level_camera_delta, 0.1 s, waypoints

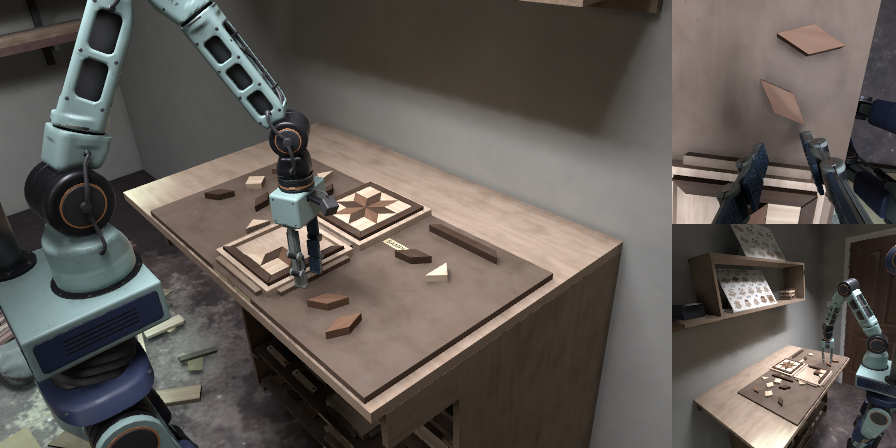R -117 658 967, -1 100 0, -50 -1 -87, 41. Base. Camera 736, -5 50 86, 100 10 0

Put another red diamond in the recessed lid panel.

R531506469500488499500 B500500500
